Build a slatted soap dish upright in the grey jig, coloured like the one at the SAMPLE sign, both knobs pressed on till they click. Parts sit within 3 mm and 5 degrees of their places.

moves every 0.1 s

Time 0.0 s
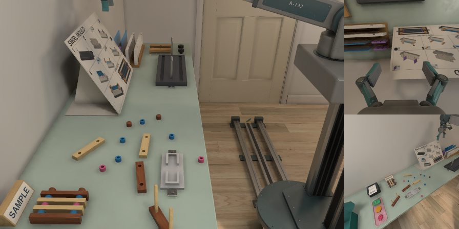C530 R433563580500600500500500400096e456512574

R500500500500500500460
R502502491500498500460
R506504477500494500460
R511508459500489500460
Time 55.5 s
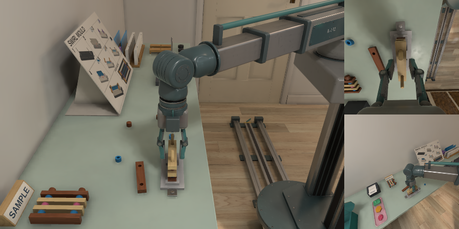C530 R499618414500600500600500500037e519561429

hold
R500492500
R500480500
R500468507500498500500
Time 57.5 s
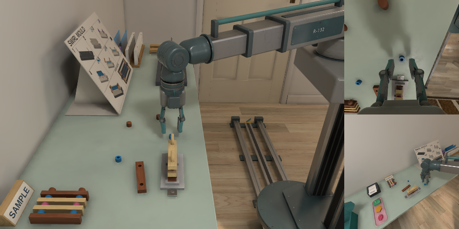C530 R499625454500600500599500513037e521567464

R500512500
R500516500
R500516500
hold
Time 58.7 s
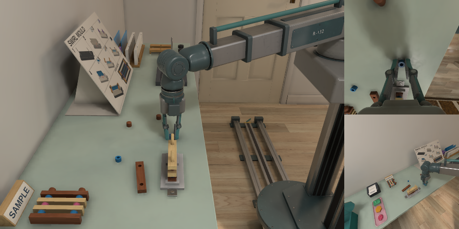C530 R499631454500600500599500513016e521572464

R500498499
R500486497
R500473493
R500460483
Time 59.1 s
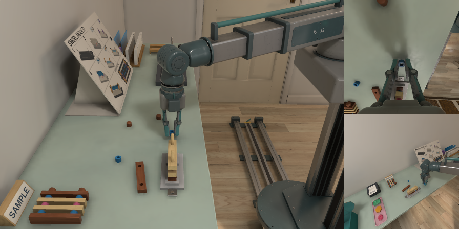C530 R499625452500600500599500513016e521568463

R500452472
R500450463
R501451458
R501458453
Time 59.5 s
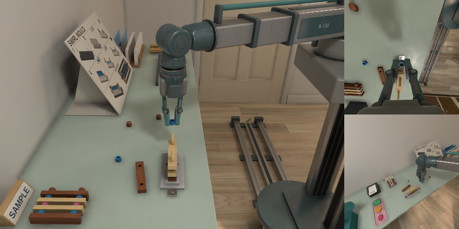C530 R499609440499600500599501513016e521554454

R500466449
R500479452
R500489461
R500496476
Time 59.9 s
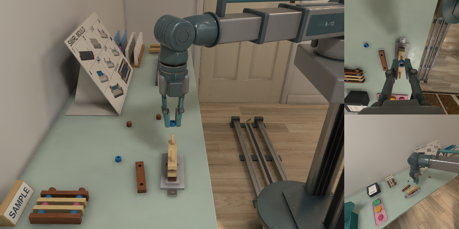C530 R499601425500600501599500513016e520546439

R500499488
hold
hold
hold
R500508501
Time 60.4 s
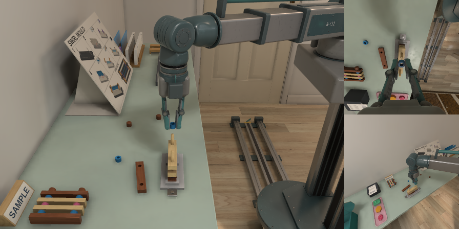C530 R499601423500600500599500513016e520546437

R500515501
R500518501
R500516500
R500517500
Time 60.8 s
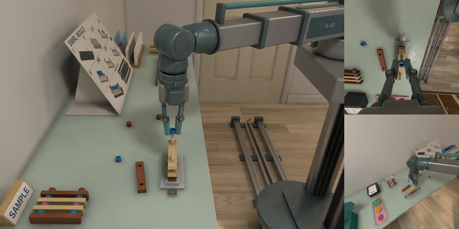C530 R499607423500600500599500513016e520551437

R500520500
R500522500
R500520500
R500513500
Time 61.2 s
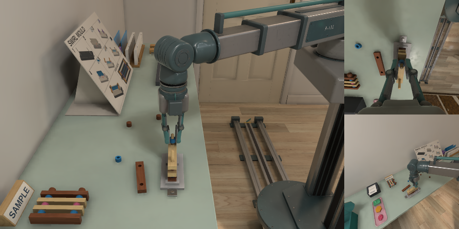C530 R499613423500600500599500513016e520557437

hold
hold
hold
R500501500500500500521
hold
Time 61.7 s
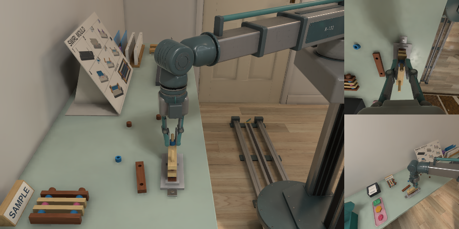C530 R499615423499600500599501513016e520558437

hold
hold
hold
hold
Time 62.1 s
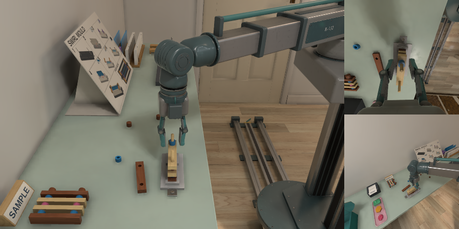C530 R499615423499600500599501513037e520558437

R500493500
R500481500
R493470501
R479465502
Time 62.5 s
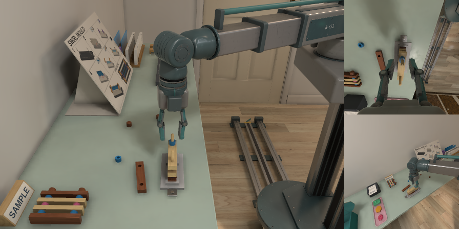C530 R499610423499600500599501513037e520554437

R463475503
R450493503
R445513503
R446529504
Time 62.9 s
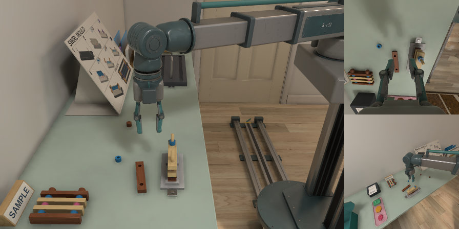C530 R482607424500600500599500513037e505550437

R450539503
R452543504
R458541503
R466534503
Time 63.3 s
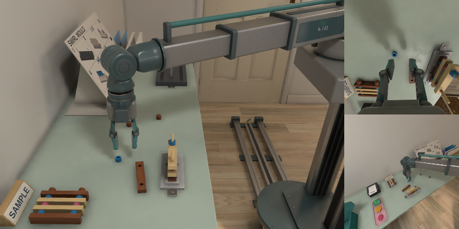C530 R466621425500600500599500513037e489562437

R478523502
R489512501
R496504500
hold
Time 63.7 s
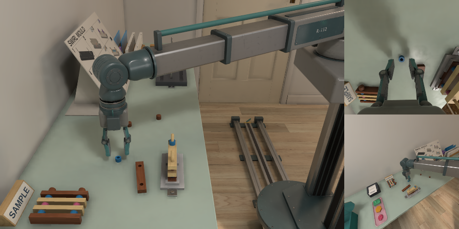C530 R462625425500600500599500513037e484567437

hold
R500506500
R500513500
R500517500
R500516500
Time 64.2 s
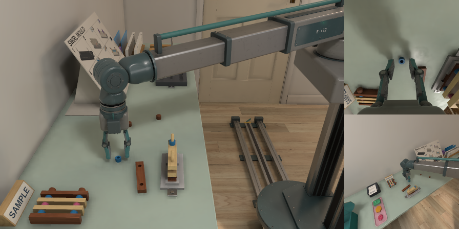C530 R462628425499600500599501513037e484570437

R500511500
hold
hold
R500500500500500500463
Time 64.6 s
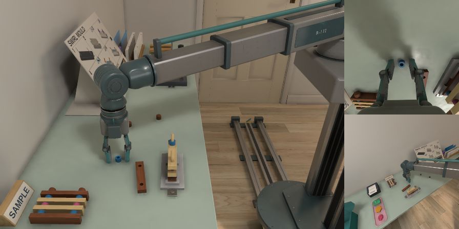C530 R462631425500600500599500513037e484572437

hold
hold
hold
hold
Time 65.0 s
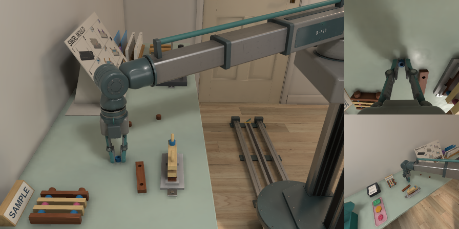C530 R462631425500600500599500513016e484572437

hold
R501498499
R502487498
R506473496
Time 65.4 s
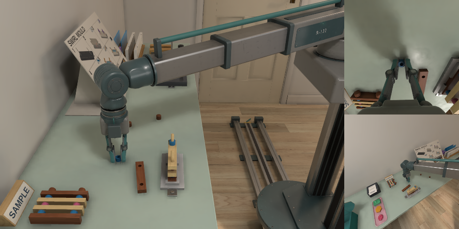C530 R462630425500600500599500513015e484571437

R517462491
R528456485
R536453480
R539454479
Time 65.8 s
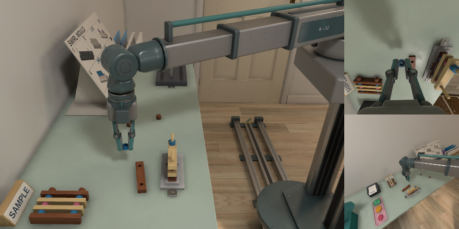C530 R470616421499600500599501513015e492559433

R543458477
R546465475
R551476472
R552486471
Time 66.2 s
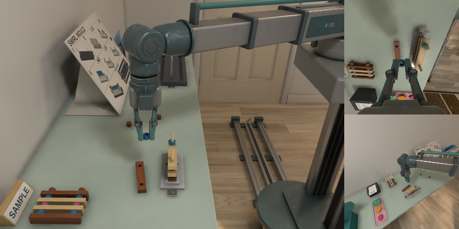C530 R485603412499600500599501513015e506547426

R546494475
R536498480
R521499488
hold
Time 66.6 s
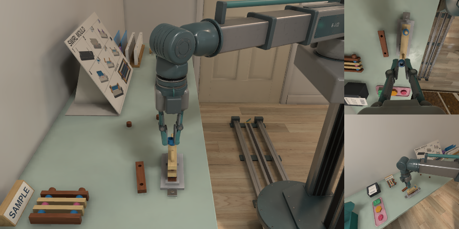C530 R499601405499600500599501513015e519546421

hold
hold
R500508500
R500515500
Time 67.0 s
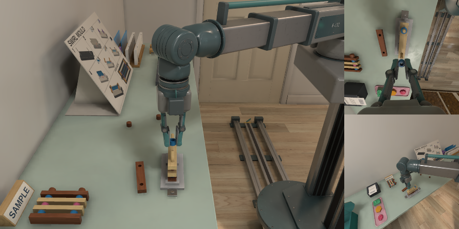C530 R499602405500600500599500513015e519546420

R500518500
R500517500
R500517500
R500520500
